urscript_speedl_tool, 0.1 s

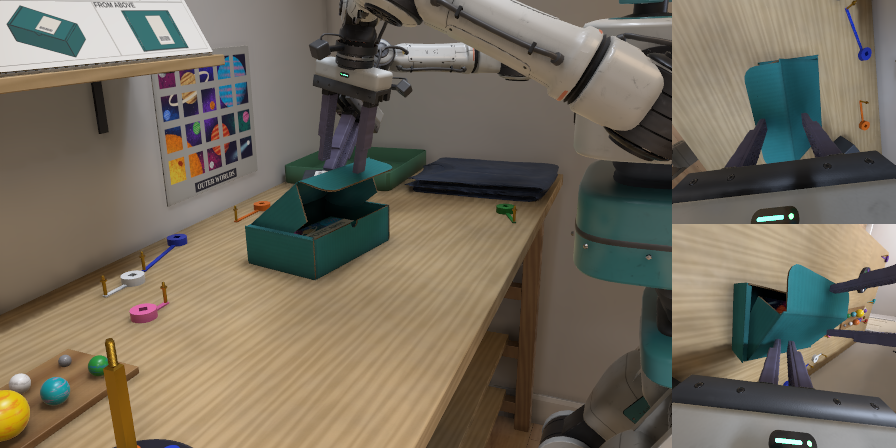R -15 271 1200, -37 76 -53, -45 -65 -62, 13. L 1 231 1093, -16 98 13, -79 -20 58, 65. Base. Camera 1216, -1 31 95, 100 4 0

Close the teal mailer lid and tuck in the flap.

speedl(in_tool([0.000, 0.000, 0.000, 0.00, 0.00, 0.00]), a=5) # right
rq_move(230) # right
speedl(in_tool([0.000, 0.000, 0.000, 0.00, 0.00, 0.00]), a=5) # left
rq_move(125) # left
set_base([0.000, 0.000, 0.00])
